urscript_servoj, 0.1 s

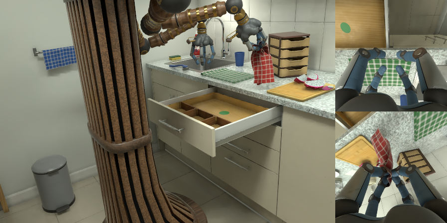R joints -79 74 90 128 -48 -73 -66, 690 -95 1152, 63 1 -77, 74 29 61, 8, tips 0 -16 174, 9 0 171, 2 12 172, -11 -2 172. L joints 57 51 -73 108 55 -114 -8, 638 315 1028, 0 0 -100, -71 71 0, 50, tips 0 35 179, 35 0 179, 0 -35 179, -34 0 179. Torso joints 455. Base. Camera -528 -1170 1413, 47 81 -35, 84 -53 -8
servoj([-1.3833, 1.2962, 1.5667, 2.2336, -0.8340, -1.2822, -1.1595]) # right
rq_move(245) # right
set_thumb([0.000, -0.016, 0.174]) # right
set_index([0.009, 0.000, 0.171]) # right
set_middle([0.002, 0.012, 0.172]) # right
set_ring([-0.011, -0.002, 0.172]) # right
servoj([0.9977, 0.8984, -1.2705, 1.8932, 0.9648, -1.9976, -0.1322]) # left
rq_move(190) # left
set_thumb([0.000, 0.035, 0.179]) # left
set_index([0.035, 0.000, 0.179]) # left
set_middle([0.000, -0.035, 0.179]) # left
set_ring([-0.034, 0.000, 0.179]) # left
set_torso([0.455])
set_base([0.000, 0.000, 0.0000])

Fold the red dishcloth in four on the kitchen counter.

servoj([-1.4064, 1.3030, 1.5758, 2.2582, -0.8232, -1.2754, -1.0522]) # right
rq_move(255) # right
set_thumb([0.000, 0.003, 0.160]) # right
set_index([-0.014, 0.000, 0.152]) # right
set_middle([0.000, -0.015, 0.152]) # right
set_ring([0.015, 0.000, 0.152]) # right
servoj([0.9979, 0.8984, -1.2704, 1.8941, 0.9649, -1.9978, -0.1319]) # left
set_base([0.000, 0.000, -0.0003])
